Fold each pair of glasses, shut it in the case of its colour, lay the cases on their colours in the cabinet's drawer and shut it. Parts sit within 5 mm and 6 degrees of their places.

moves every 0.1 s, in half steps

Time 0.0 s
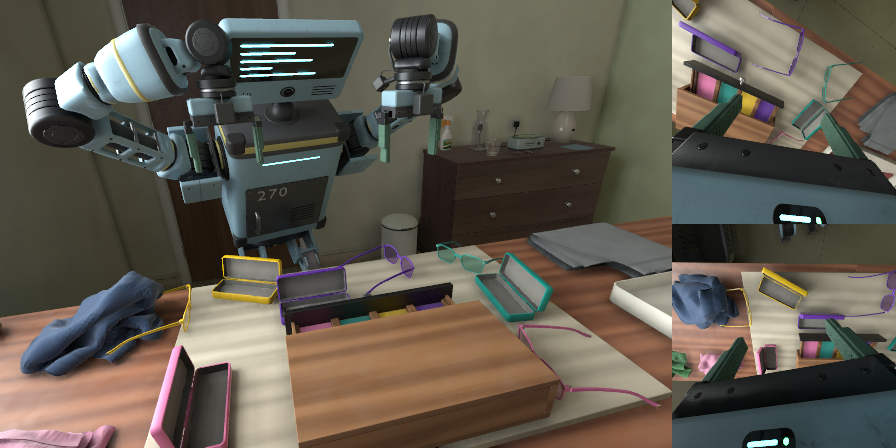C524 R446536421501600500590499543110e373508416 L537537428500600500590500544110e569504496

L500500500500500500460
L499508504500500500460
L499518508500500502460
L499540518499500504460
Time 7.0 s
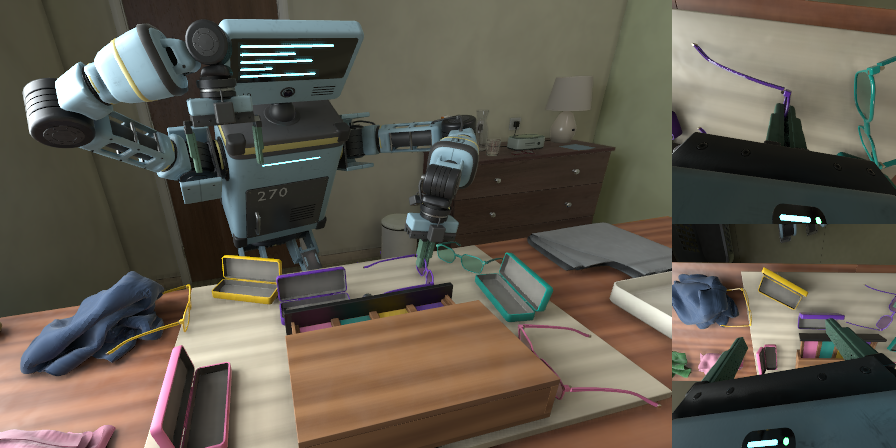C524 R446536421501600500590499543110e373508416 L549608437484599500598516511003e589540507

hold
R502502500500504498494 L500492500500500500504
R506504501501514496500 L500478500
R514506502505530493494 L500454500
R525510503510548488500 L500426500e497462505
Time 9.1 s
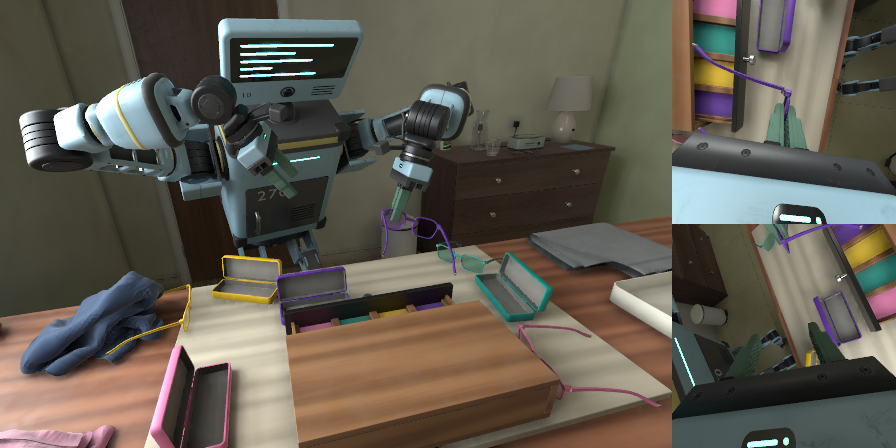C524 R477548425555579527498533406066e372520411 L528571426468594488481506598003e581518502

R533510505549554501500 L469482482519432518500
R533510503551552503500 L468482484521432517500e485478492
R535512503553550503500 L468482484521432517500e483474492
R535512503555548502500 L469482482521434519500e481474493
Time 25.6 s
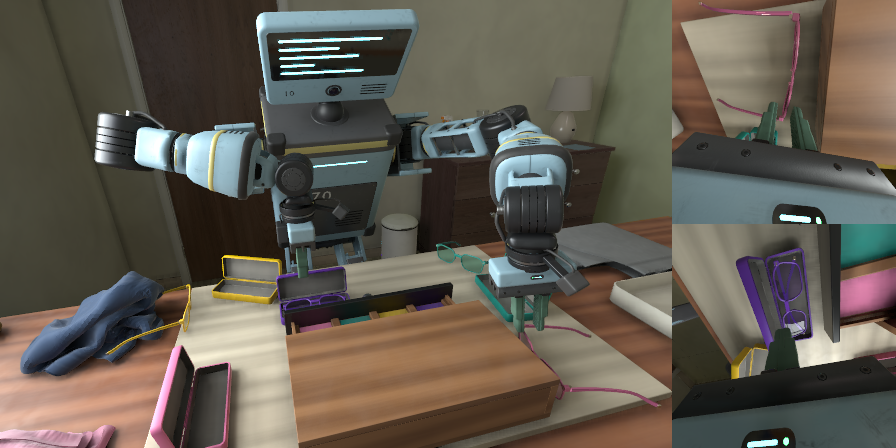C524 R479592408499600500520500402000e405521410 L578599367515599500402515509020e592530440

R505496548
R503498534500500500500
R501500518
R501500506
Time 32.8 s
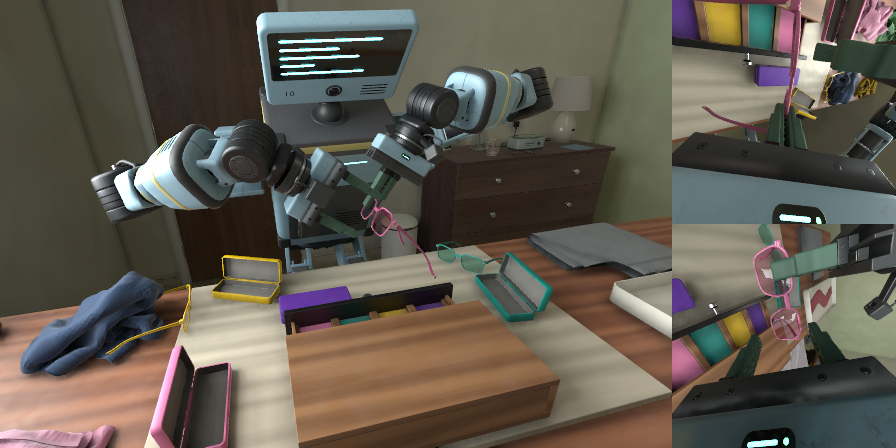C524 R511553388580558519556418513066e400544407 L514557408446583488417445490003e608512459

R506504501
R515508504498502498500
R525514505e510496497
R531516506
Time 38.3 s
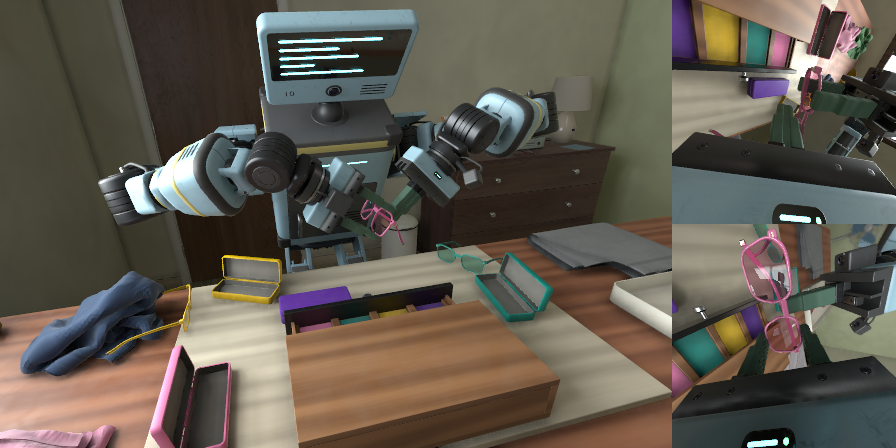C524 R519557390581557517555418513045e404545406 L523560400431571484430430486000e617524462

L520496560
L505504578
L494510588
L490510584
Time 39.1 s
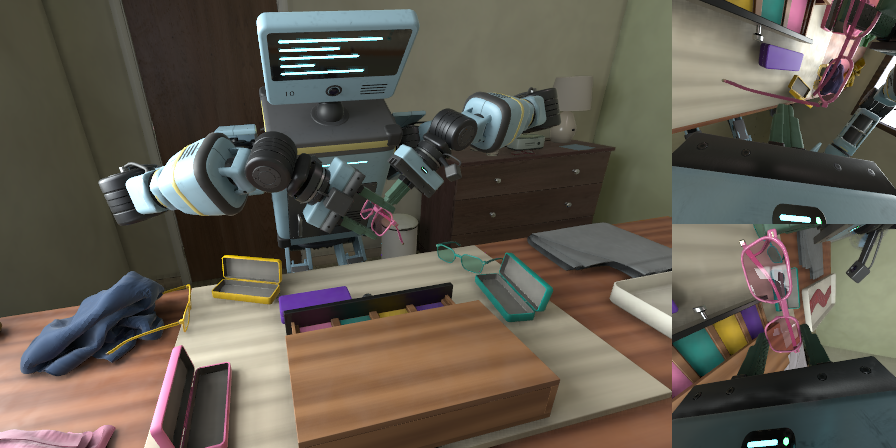C524 R519557390581557517555418513045e404545406 L522564422431571484430430486000e624523473

L507520453e491512477
L516514441e489508477
L511502436
L503490437
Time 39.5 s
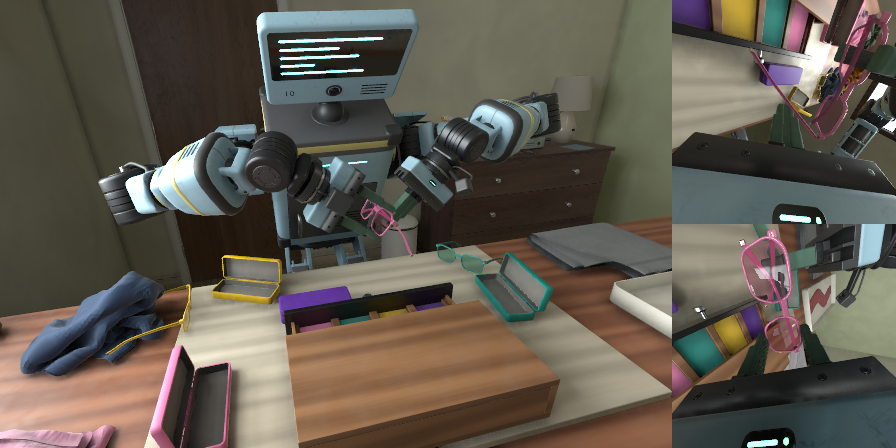C524 R519557390581557517555418513045e404545406 L524567411431571485430430486000e622525468

L494480442
L487476449
L483476462
L485480476
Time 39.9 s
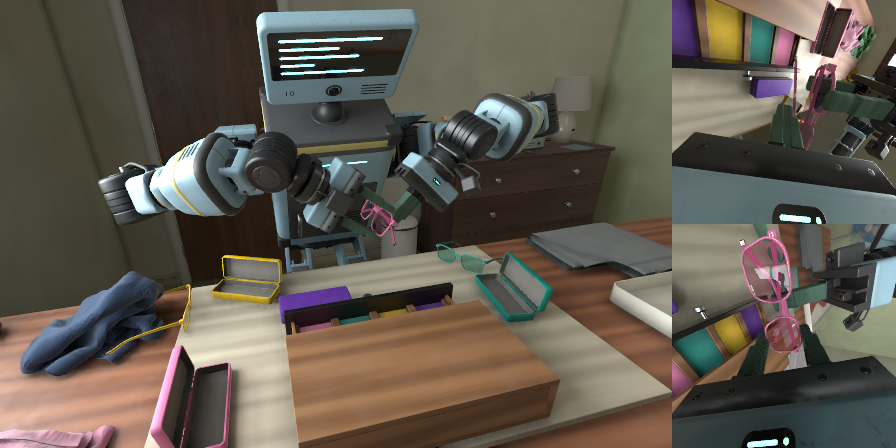C524 R519557390581557517555418513045e404545406 L521563400431571485430430486000e616524461

L488484486
L493490493
L495496497
L502498498
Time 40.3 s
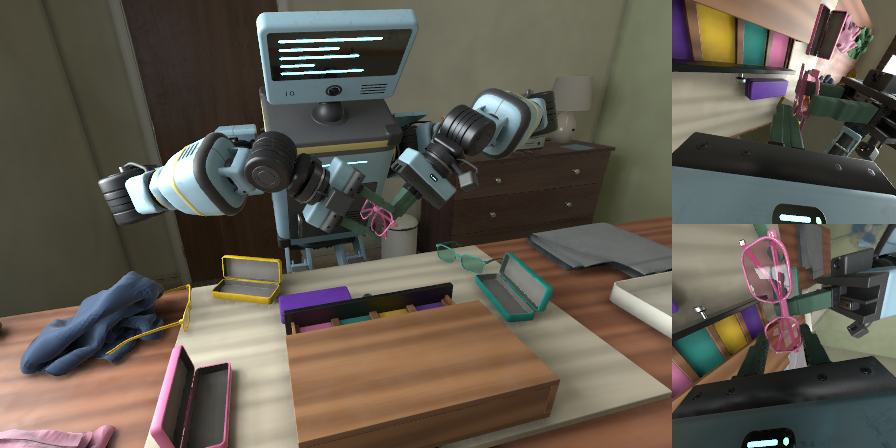C524 R519557390581557517555418513045e404545406 L520561398431571485430430486000e614523459

L514498502
L529500506
L536498509
L536492509
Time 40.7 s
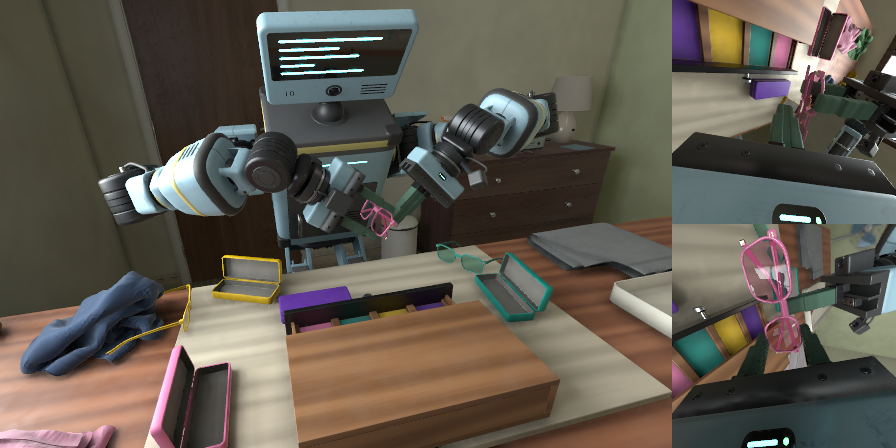C524 R519557390581557517555418513045e404545406 L524560399431571484430430486000e617525462

L521492505
L508498501
hold
hold
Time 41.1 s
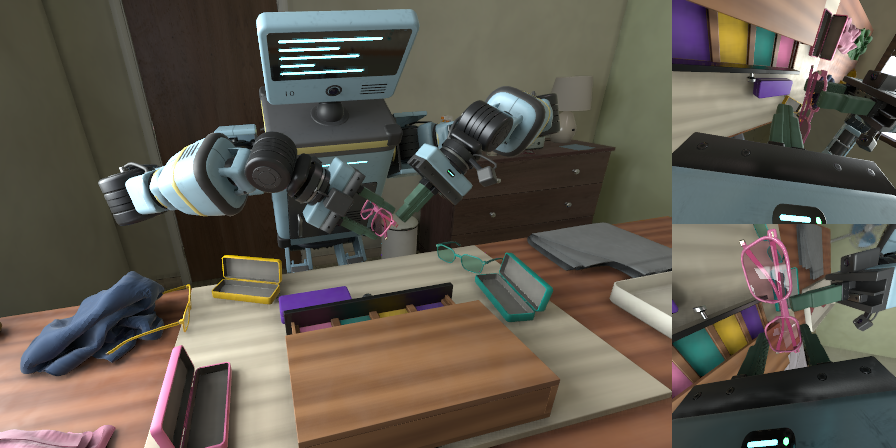C524 R519557390581557517555418513045e404545406 L527559399431571484430430486000e619525464

R493502495507506505500 L511506509503498495534
R484506490516512512500 L525516519509494491500
R473514482527522520500 L547528536516488482500
R462520475536532527500 L565542549520484473500e520478542
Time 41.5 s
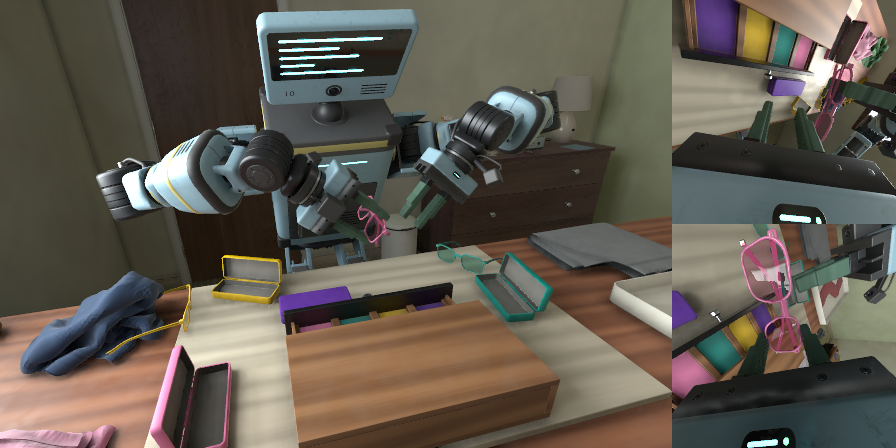C524 R515559387576563516564424494045e403543406 L535564405440579487425438476034e621524467

R455522470543540532500 L579548558522480469500e521476548
R453524468543544534500 L583548561524478466500
R453524468541546535500 L586548563521476465500e522500543
R453524468541548535500 L586550563519476465500e524512541
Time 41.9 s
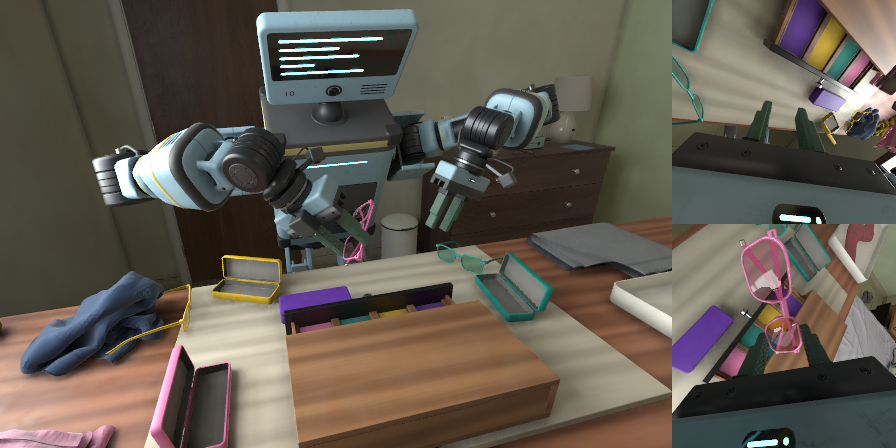C524 R504564380564575515571450450045e402537407 L553574418463592492419463454034e626521478

R451522468539552535500 L586550563519476465500e523522537
R451522468535552535500 L586548563517474463500e523524537
R451524468533554534500 L585548561515474462500e521524535
R451522468529556534500 L581544557513476464500e519528532
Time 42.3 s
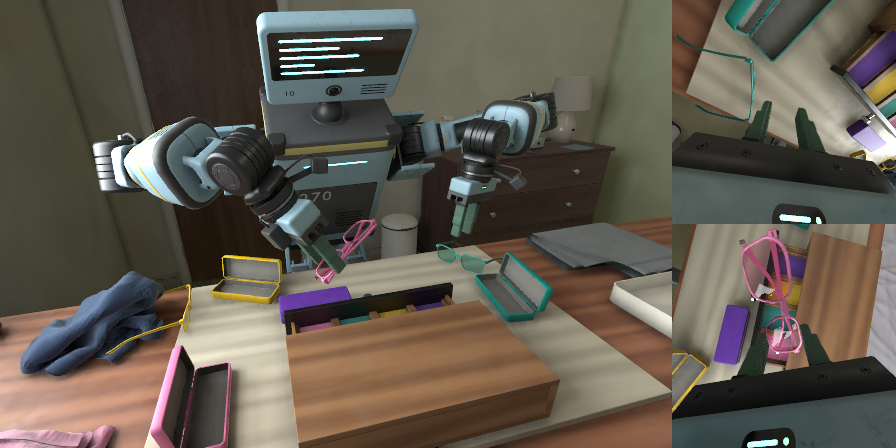C524 R494569373550586514552484416045e403531408 L571585431489599498424491436034e631526486

R451524466527558535500 L567544547510480470500e516530526
R451520466525558533500 L549544535507486477500
R451520468523560533500e514472502 L527552520504492487500
R451522468521562533500 L509554507
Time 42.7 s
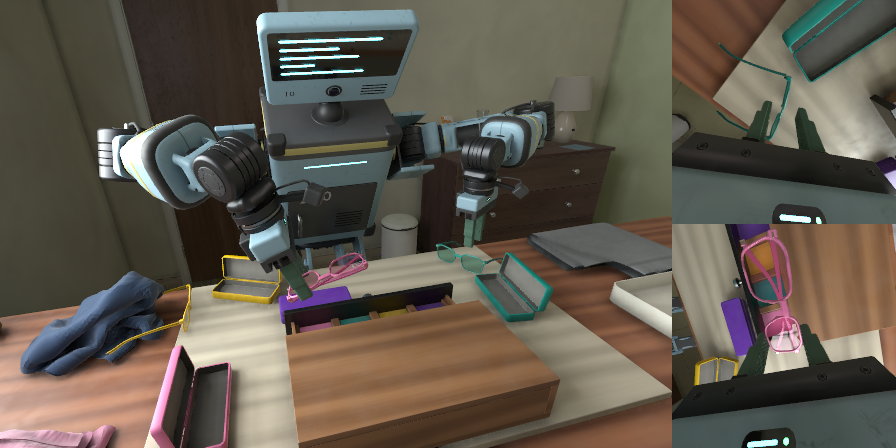C524 R483574366533594512511509401045e405527408 L580595438502600502430503429034e633531491

R451520466517562532500 L502538502
R451522466512562531500
R449520467510564531500
R449520469508564531500
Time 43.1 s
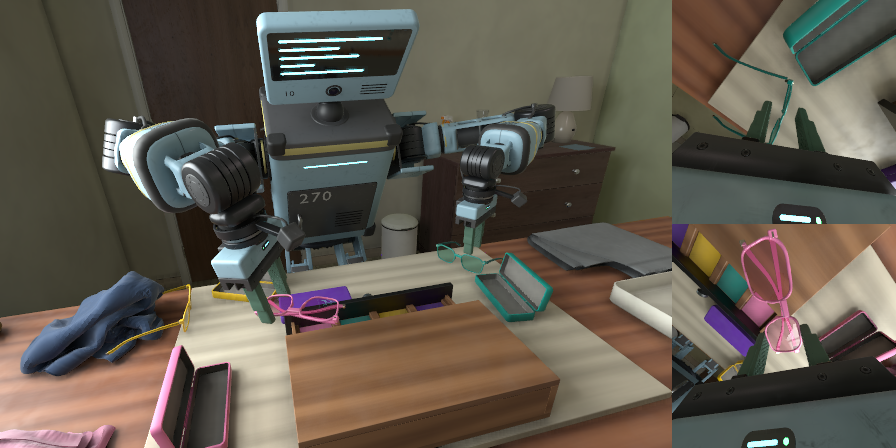C524 R472578359516598510462516409045e409523408 L580598438503600502429503429034e634533490

R451520468504564532500 L500500498
R451520468502564532500e526486498
R451520466498566531500
R451518466496566531500
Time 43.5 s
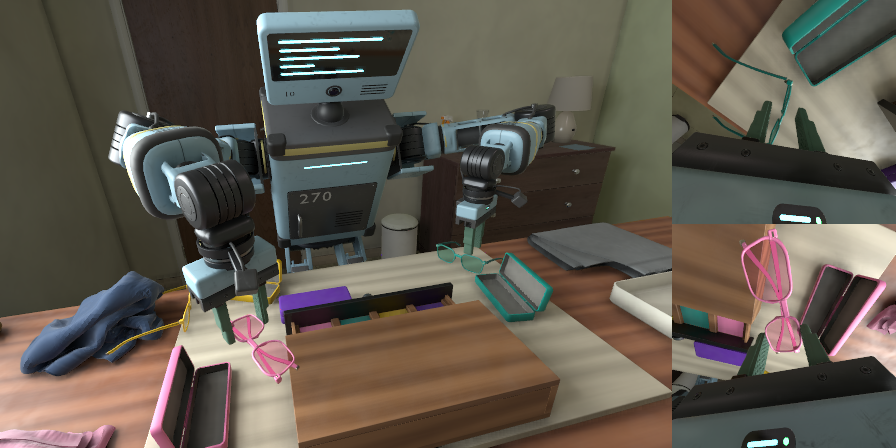C524 R462582352498600508421503439045e414521407 L580598438503600502429503429034e634533490

R451518470494562529500
R456516472491556525500
R469512478493542519500
R480508487494528513500
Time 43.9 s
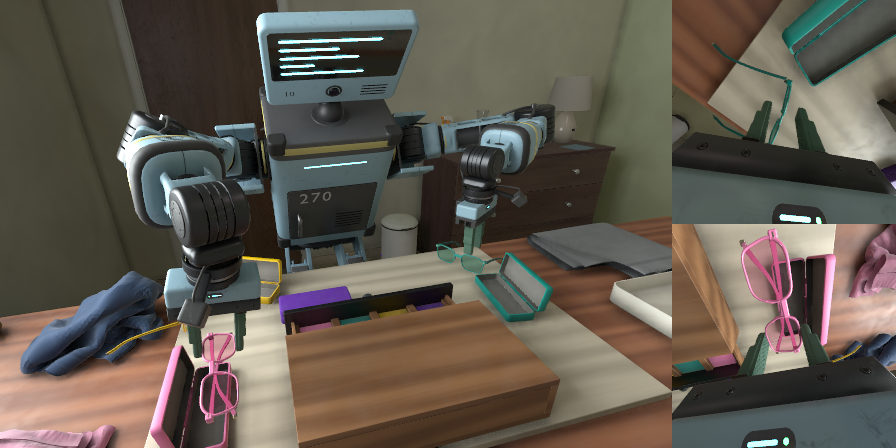C524 R454585347484599507405487472045e419522406 L580598438503600502429503429034e634533490

R491504493
R498500498
R500500500500500500500
hold
hold
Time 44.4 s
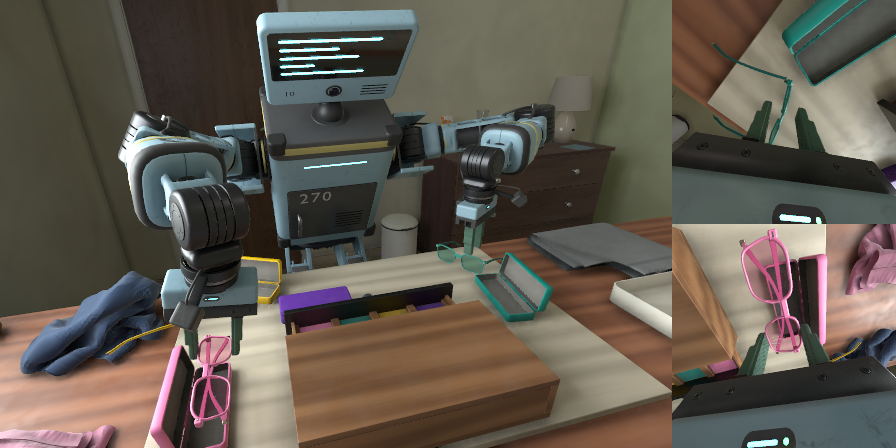C524 R453586346483598506404485475045e419522406 L580598438503600502429503429034e634533490

R495510505
R488522512e474514500
R478536519
R473548524
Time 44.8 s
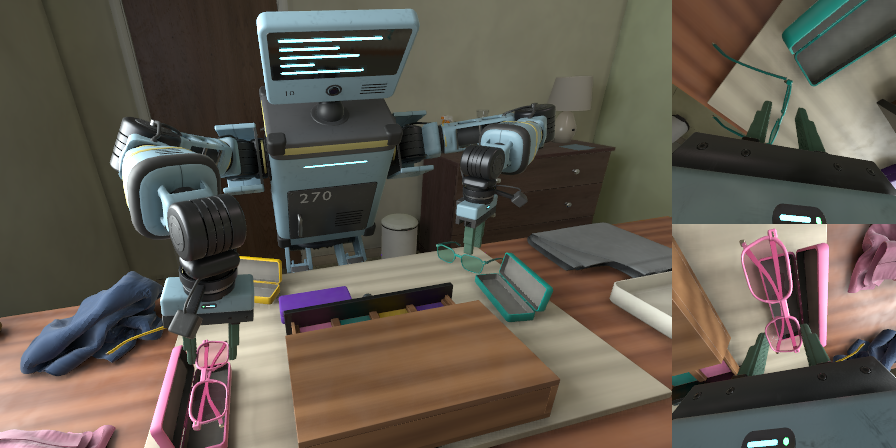C524 R449591349483598506404485475045e414524406 L580598438502600502429503429034e634533490

R471552526
R473548524
R482538517
R491530507
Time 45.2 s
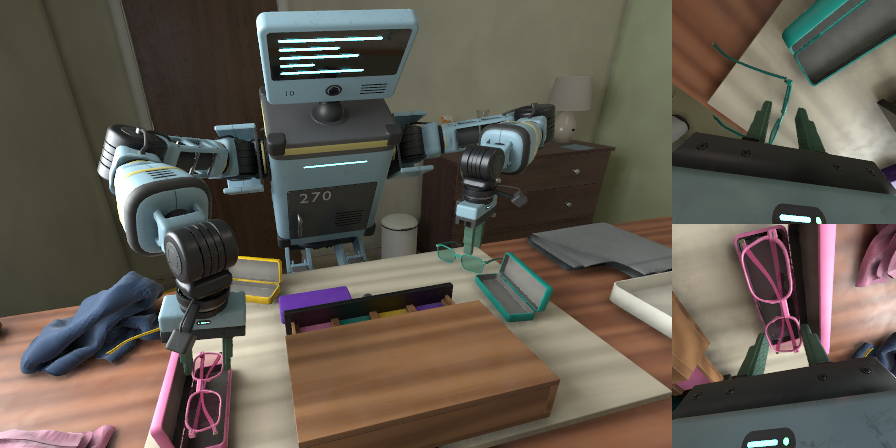C524 R445601353483598506404485475045e407527407 L580598438502600502429503429034e634533490

R496526503
R498522500
R498518498
R498514498
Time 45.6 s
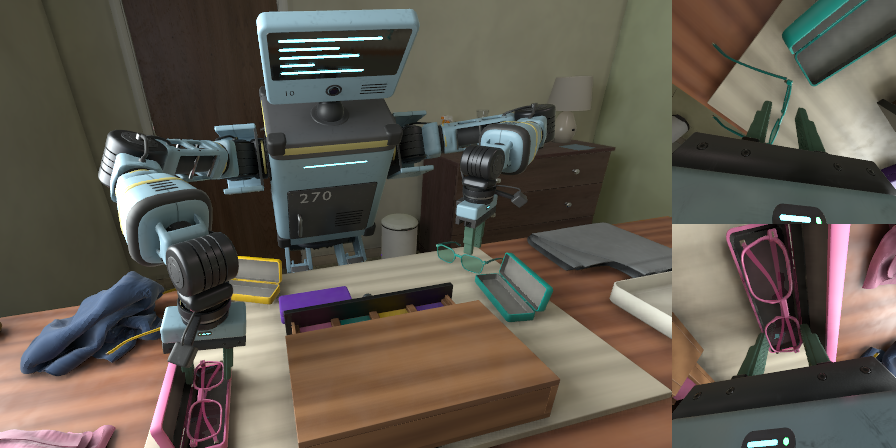C524 R444606353483598506404485475045e407530407 L580598438503600502429503429034e634533490

R500508500
R500502500
hold
hold
R500500500500498500510
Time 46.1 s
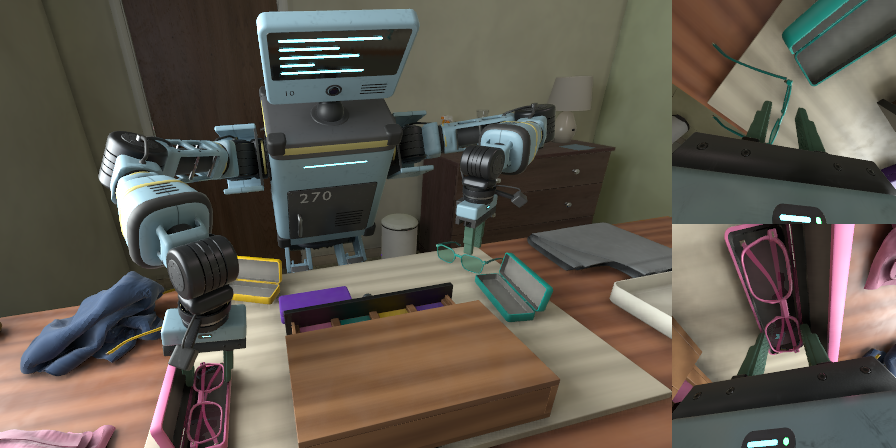C524 R444606353483598506404485475045e407530406 L580598438503600502429503429034e634533490

R500500500500498500508
hold
hold
R502492500
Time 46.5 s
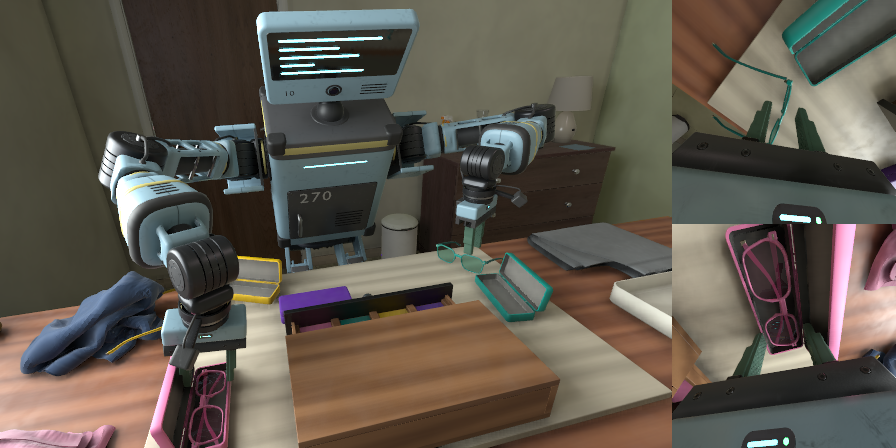C524 R444606353483598506405485474053e407530406 L580598438503600502429503429034e634533490

R504478497
R503466495499502496460
R503456492497502490460
R496452486494502483461
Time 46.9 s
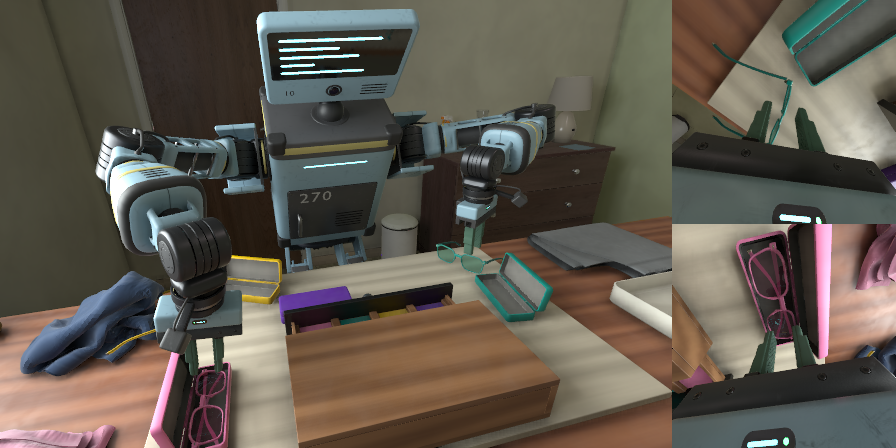C524 R445598352488599505404489475017e405528407 L580598438502600502429503429034e634533490

R489452481491502477500
R475466477493502479500
R458480472496502488500
R454492472e487500508
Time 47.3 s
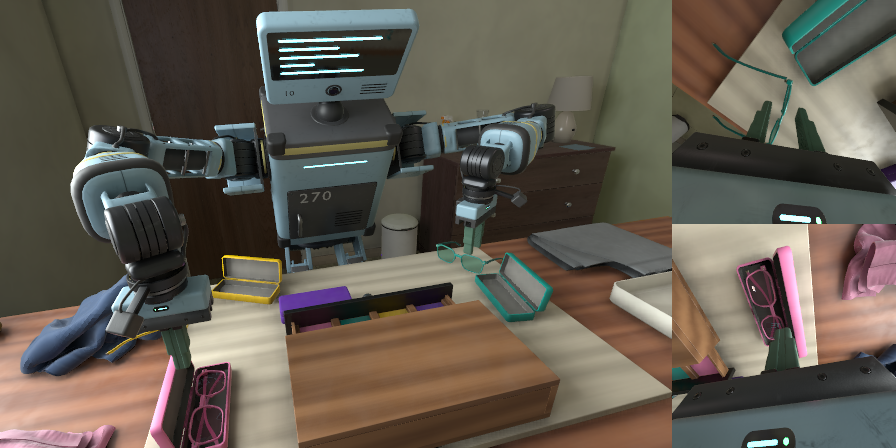C524 R439592347500600500403500477000e398527411 L580598438502600502429503429034e634533490

R465498479
R478498487
R489500495500500500500
hold
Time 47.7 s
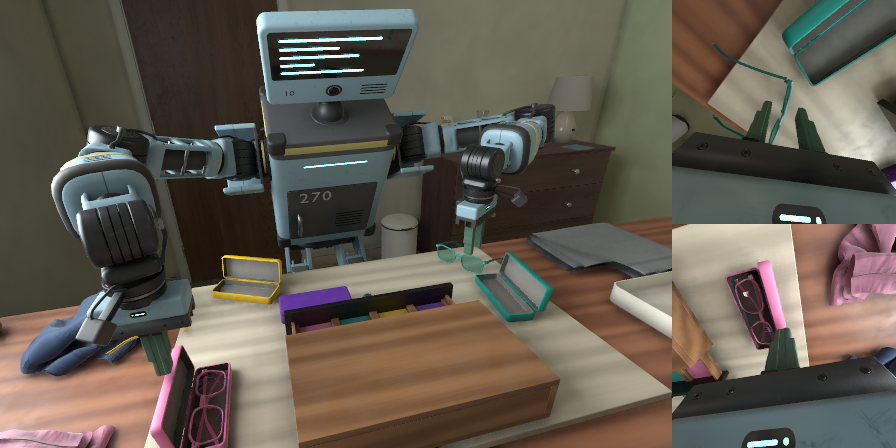C524 R434592344500600500403500477000e397527411 L580598438502600502429503429034e634533490

hold
hold
R502506500
R502512500
R500516500
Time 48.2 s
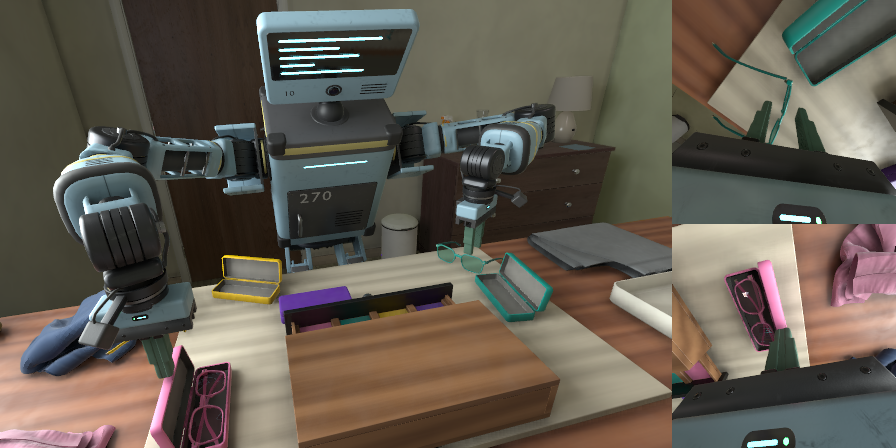C524 R434593344500600500403500477000e397528411 L580598438503600502429503429034e634533490

R500516502
R506510503
R515508504
R523506507500500500500
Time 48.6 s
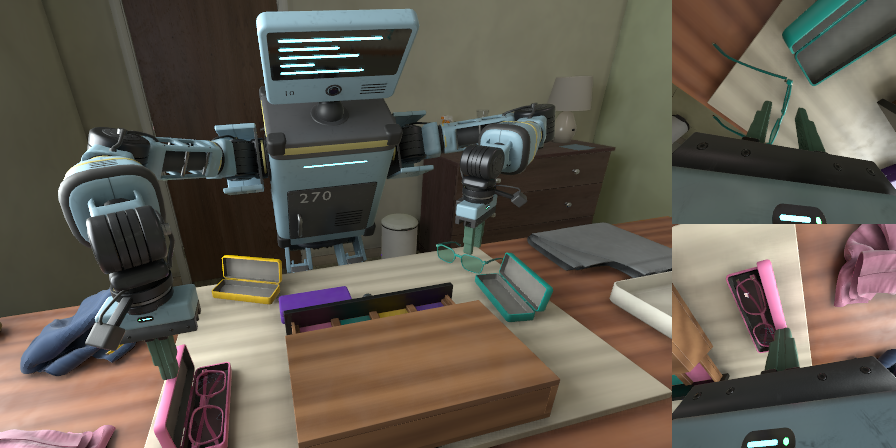C524 R436594345500600500403500478000e398528411 L580598438503600502429503429034e634533490

R529504508
R534506509
R536508509
R534510509 L500500500
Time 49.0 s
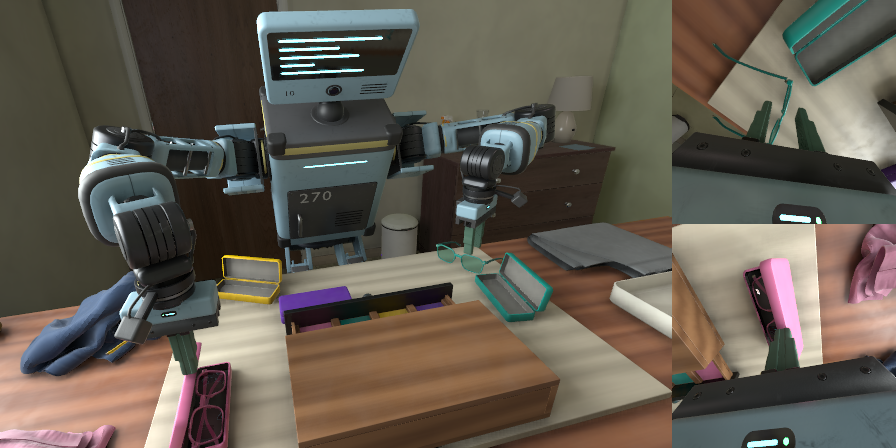C524 R443594346500600499403500478000e400527410 L580598438502600502429503429034e634533490

R531514508
R529516508
R523514507
R510498503
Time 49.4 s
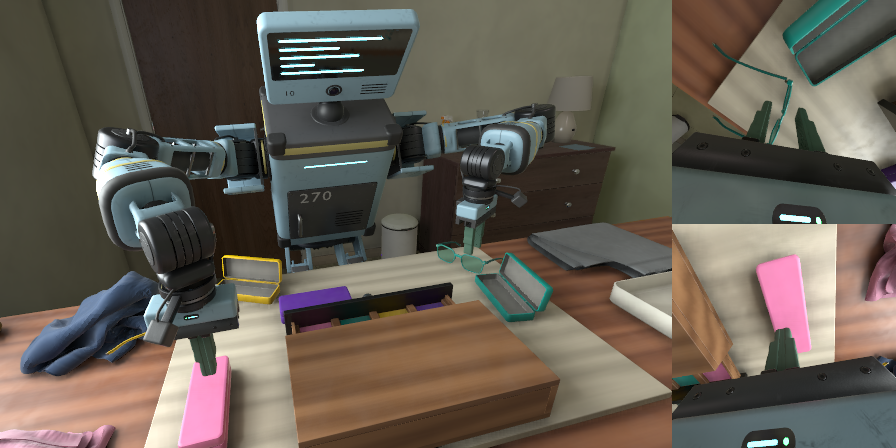C524 R448596348500600500403500477000e403528408 L580598438503600502429503429034e634533490

R498476498
R494464499
R492468499
R496482499
